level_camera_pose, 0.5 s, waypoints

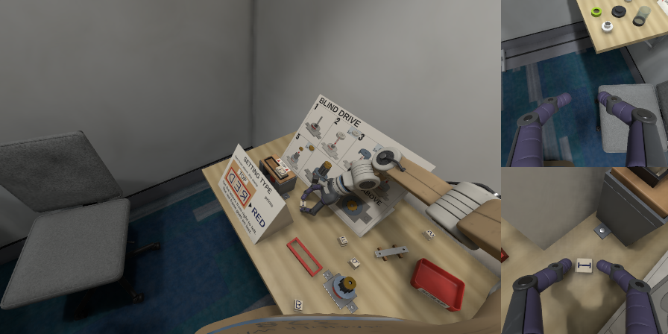R 191 670 409, -55 83 12, 22 1 98, 35, tips 0 -26 146, 0 25 146. L -814 449 91, -59 79 -17, -26 1 96, 37, tips 0 27 146, 0 -27 146. Base. Head -15 49. Camera 695, 0 76 65, 100 0 0
R548668352445583512522501598035t500500500i500500500 L297612273441579483474501596037t500500500i500500500 B500500500 E500500

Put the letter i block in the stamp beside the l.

R548668352445583512522501598022t500507500i500493500 Lt500499500
